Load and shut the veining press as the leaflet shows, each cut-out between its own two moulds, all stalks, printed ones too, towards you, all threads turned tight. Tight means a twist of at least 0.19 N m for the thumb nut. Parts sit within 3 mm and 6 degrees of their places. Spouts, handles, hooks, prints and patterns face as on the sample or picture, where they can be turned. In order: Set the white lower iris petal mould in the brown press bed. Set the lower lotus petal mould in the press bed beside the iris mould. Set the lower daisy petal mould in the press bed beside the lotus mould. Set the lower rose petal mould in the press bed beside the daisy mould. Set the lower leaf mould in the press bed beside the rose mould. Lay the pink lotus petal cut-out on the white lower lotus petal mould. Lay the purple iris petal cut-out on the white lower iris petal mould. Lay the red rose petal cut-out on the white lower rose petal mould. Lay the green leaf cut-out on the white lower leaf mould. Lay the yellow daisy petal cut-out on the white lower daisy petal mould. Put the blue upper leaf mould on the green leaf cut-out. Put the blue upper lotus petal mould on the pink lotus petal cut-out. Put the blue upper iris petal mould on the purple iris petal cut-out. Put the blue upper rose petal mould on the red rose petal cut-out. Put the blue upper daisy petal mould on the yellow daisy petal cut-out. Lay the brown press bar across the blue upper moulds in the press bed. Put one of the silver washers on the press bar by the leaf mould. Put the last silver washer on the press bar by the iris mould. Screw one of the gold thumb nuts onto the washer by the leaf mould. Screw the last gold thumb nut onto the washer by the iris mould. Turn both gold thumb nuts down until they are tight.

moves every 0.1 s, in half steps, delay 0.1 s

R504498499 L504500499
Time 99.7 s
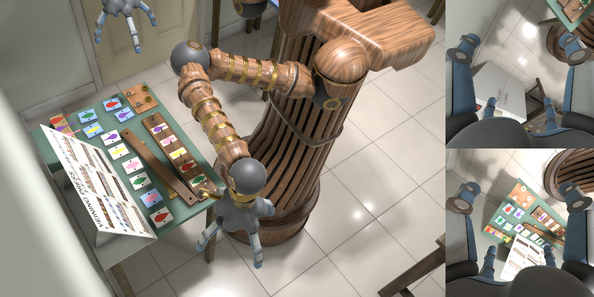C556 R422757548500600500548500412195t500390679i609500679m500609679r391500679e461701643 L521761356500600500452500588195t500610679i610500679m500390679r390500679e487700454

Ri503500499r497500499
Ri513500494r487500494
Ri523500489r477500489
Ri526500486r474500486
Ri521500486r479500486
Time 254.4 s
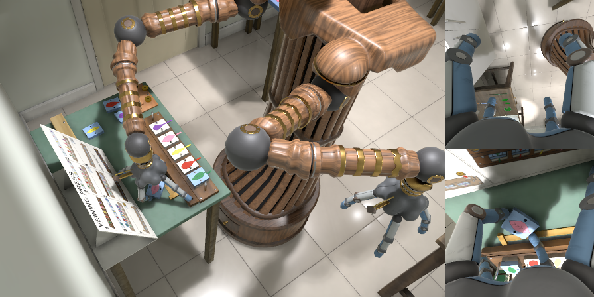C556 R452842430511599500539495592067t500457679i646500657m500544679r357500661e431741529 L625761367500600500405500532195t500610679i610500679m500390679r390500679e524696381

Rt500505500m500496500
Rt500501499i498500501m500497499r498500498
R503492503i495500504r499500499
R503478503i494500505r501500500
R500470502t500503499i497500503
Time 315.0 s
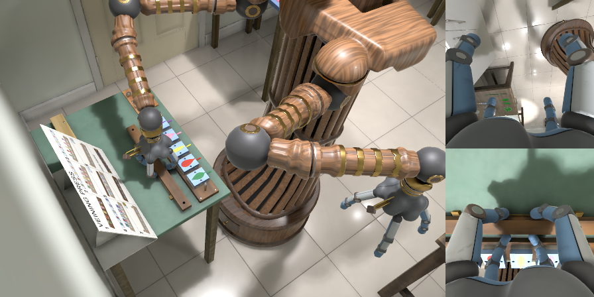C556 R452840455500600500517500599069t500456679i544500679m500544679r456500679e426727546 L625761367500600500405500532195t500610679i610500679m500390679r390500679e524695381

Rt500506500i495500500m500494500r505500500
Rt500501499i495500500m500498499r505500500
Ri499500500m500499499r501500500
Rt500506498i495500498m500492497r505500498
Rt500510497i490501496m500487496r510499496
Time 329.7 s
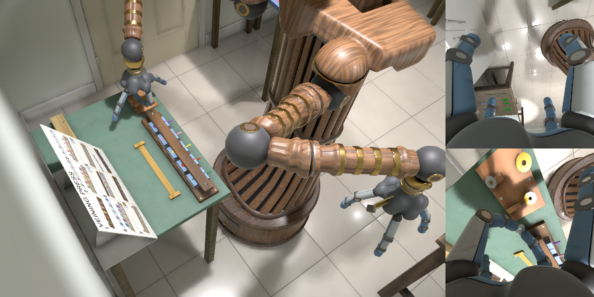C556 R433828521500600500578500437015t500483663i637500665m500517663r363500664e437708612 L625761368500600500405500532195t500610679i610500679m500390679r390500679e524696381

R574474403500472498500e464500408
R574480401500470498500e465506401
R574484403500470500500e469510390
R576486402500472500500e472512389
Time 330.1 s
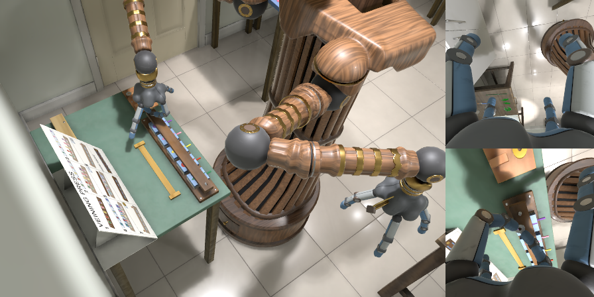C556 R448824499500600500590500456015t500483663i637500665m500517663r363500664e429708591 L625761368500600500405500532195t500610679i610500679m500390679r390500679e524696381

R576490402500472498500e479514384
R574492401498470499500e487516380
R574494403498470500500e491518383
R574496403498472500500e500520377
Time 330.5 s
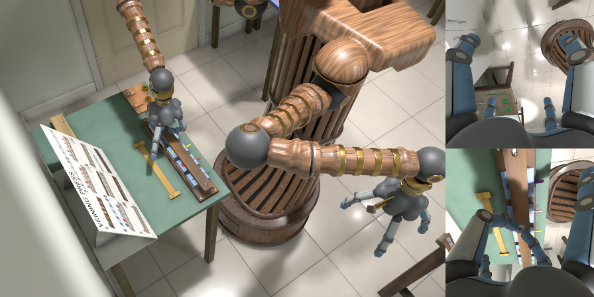C556 R464822477500600501597500477015t500483663i637500665m500517663r363500664e426710564 L625761367500600500405500532195t500610679i610500679m500390679r390500679e524696381

R574496403500472500500e507520377
R574496403500470498500e515520379
R575498405498470499500e523520384
R575500405498472500500e527524387
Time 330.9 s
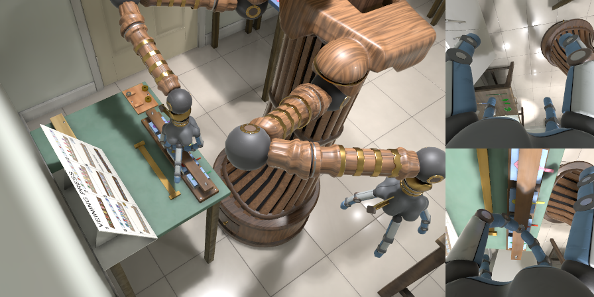C556 R480822455500600501600500499015t500483663i637500665m500517663r363500664e429714537 L626761367500600500405500532195t500610679i610500679m500390679r390500679e524696381

R573504405498472500500e534524390
R571508408498472500500e539526394
R562512420498476500500e537528411
R549516437498480499500e533526431
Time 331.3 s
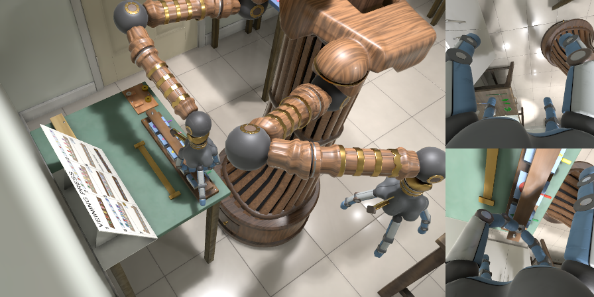C556 R495824435500600501598500520015t500483663i637500665m500517663r363500664e438719514 L626761367500600500405500532195t500610679i610500679m500390679r390500679e524695381

R532520460498488499500
R515520484496494501500
R504514499
R500504502498500500500
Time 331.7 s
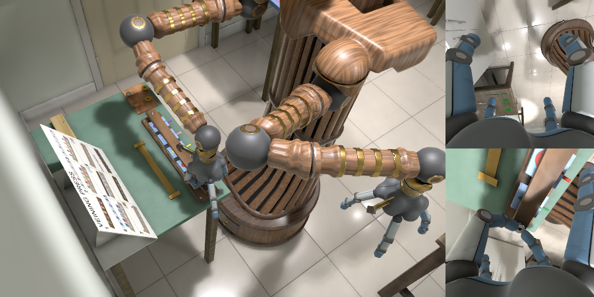C556 R499828429500600500597500526015t500483663i637500665m500517663r363500664e441723507 L625761367500600500405500532195t500610679i610500679m500390679r390500679e523695381

hold
hold
hold
R499502502
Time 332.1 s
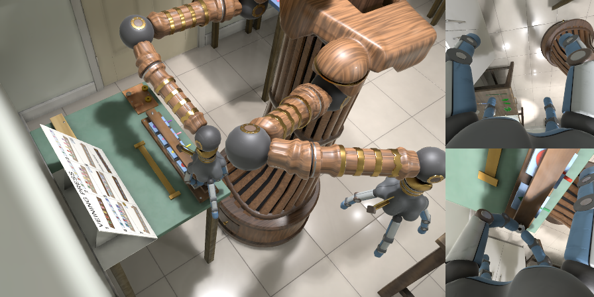C556 R500828429500600500597500526015t500483663i637500665m500517663r363500664e441723507 L626761367500600500405500532195t500610679i610500679m500390679r390500679e524695381

R499504504
R501508504
R500508502
R500508502
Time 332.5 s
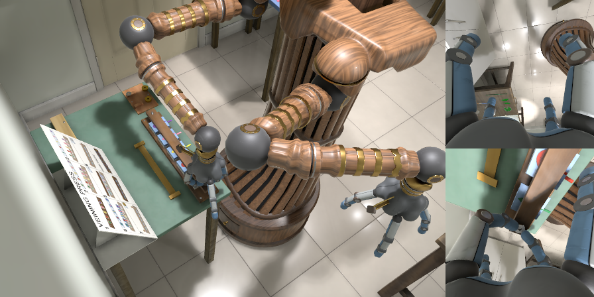C556 R499830429500600500597500526015t500483663i637500665m500517663r363500664e441724507 L625761367500600500405500532195t500610679i610500679m500390679r390500679e524695381

R500506502
R500504502
hold
hold
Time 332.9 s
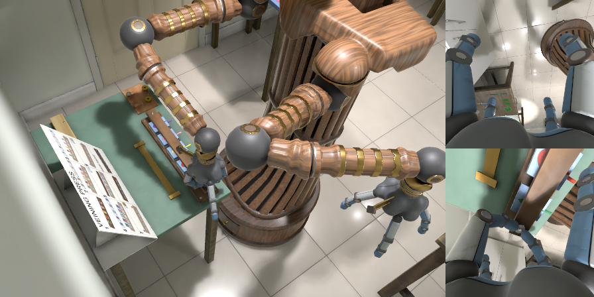C556 R499831429500600500597500526015t500483663i637500665m500517663r363500664e441725507 L626761367500600500405500532195t500610679i610500679m500390679r390500679e524695381

hold
Rm500499500
Rt500500501m500499500
Rt500499500m500501500
Rt500498500m500502500
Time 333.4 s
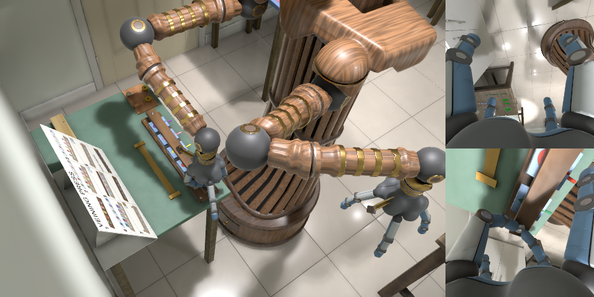C556 R499831429500600500597500526015t500483663i637500665m500518663r363500665e441725507 L625761367500600500405500532195t500610679i610500679m500390679r390500679e524695381

Rt500497500m500503500
Rt500495500i502500498m500505500r498500499
Rt500492500i506500495m500507500r495500496
Rt500494500i507500494r494500495
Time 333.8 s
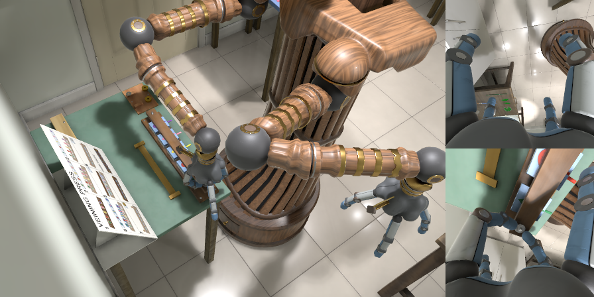C556 R499831429500600500597500526026t500477663i638500664m500523663r360500663e441725507 L626761367500600500405500532195t500610679i610500679m500390679r390500679e524695381

Ri506500495r495500495
Ri504500497r496500497
R501488504i503500498r497500498
R499472506
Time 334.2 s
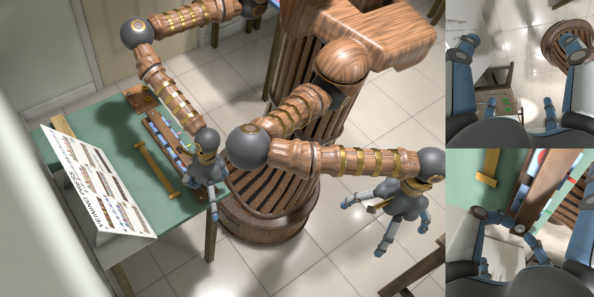C556 R499830429500600500597500526033t500474663i646500658m500526663r354500658e441724507 L625761367500600500405500532195t500610679i610500679m500390679r390500679e524695381

R485462524500506500500e489474523
R460464557500514500500e469468561
R439470584500520500500r499500499e457470590
R428480599500524498500i501500499e457472606
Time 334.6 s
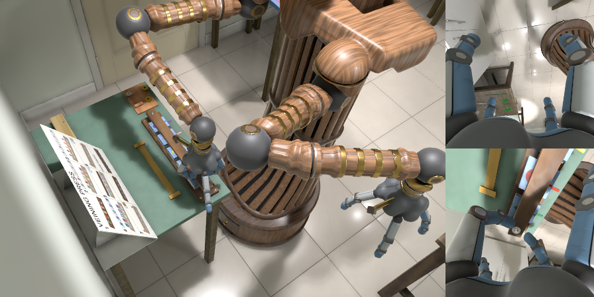C556 R491823439500600500599500517033t500474663i645500658m500526663r355500659e435717520 L626761367500600500405500532195t500610679i610500679m500390679r390500679e523695381

R425488603500526498500e461478614
R425492603502526500500e467482614
R427494601502526500500r498500498e475484615
R427498601502526500500e482486617
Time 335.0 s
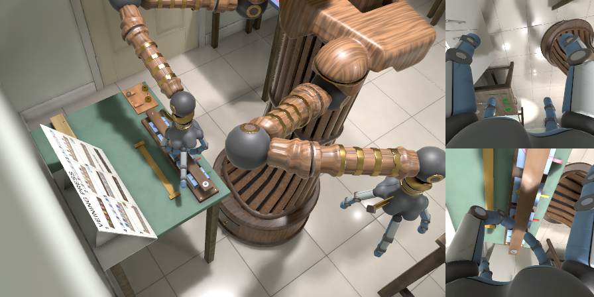C556 R475821461500600499600500497033t500474663i645500659m500526663r356500659e427712546 L625761368500600500405500532195t500610679i610500679m500390679r390500679e524696381

R423498604502526500500e489486622
R423498604502526500500e497486620
R425500603502526501500i502500498e503488618
R425502603500526502500e511488619
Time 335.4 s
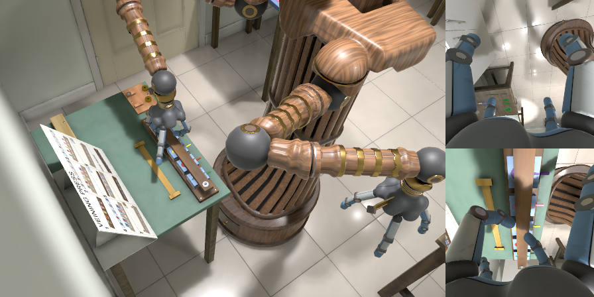C556 R459821484500600500597500477033t500474663i645500659m500526663r356500659e427709574 L625761368500600500405500532195t500610679i610500679m500390679r390500679e524696381

R425502601500526500500e518488615
R425504601502526500500e523490610
R425506601502526500500e528492604
R425508603500526502500e534496601
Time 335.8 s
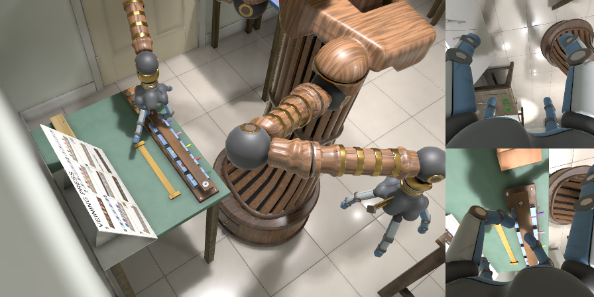C556 R442822506501600500591499458033t500474663i644500659m500526663r356500659e432706599 L625761368500600500405500532195t500610679i610500679m500390679r390500679e524696381

R425510603500526502500e536498594
R427514601502526500500e535500582
R426518599502526500500e535502572
R428524599500524502500e534510566
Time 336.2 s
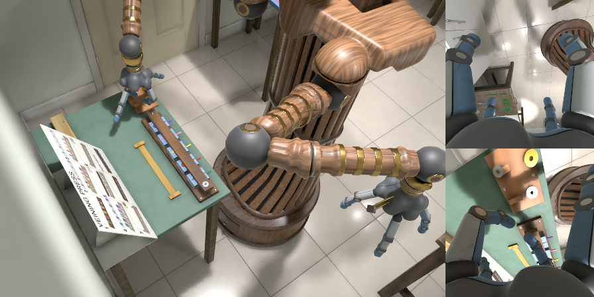C556 R426825528501600500581499441033t500474663i644500659m500526663r356500659e441706619 L625761368500600500405500532195t500610679i610500679m500390679r390500679e524696381

R434530589500522502500e527520555
R445538574500520502500e516528535
R463542552502514501500e507530521
R480538529502508501500e497526505
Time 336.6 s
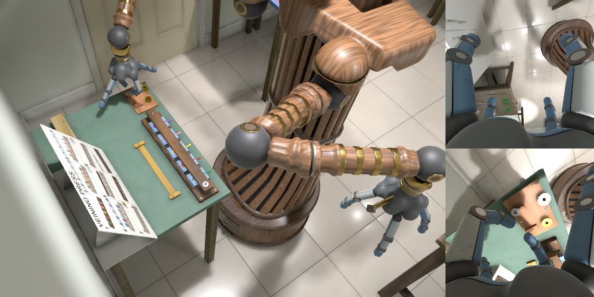C556 R414833544501600500572499430033t500474663i644500659m500526663r356500659e446711629 L625761368500600500405500532195t500610679i610500679m500390679r390500679e524696381

R493526512
hold
R504500499
hold
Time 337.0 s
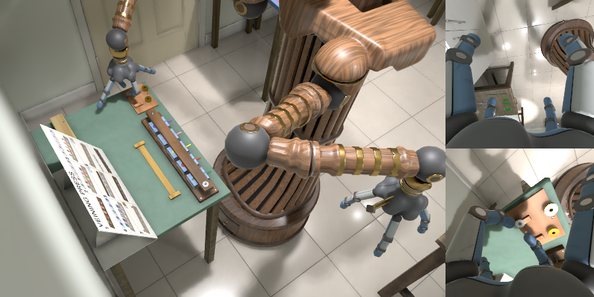C556 R413837546500600500571500429033t500474663i644500659m500526663r356500659e445713629 L625761368500600500405500532195t500610679i610500679m500390679r390500679e524696381

hold
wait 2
R501498498
hold
hold
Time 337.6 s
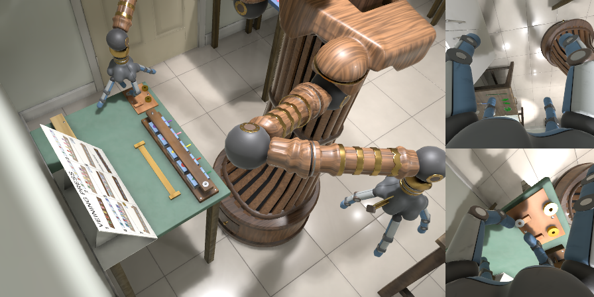C556 R413837545500600500571500429033t500474663i644500659m500526663r356500659e445713629 L625761368500600500405500532195t500610679i610500679m500390679r390500679e524695381

hold
R500514502
R502528501
R502528500
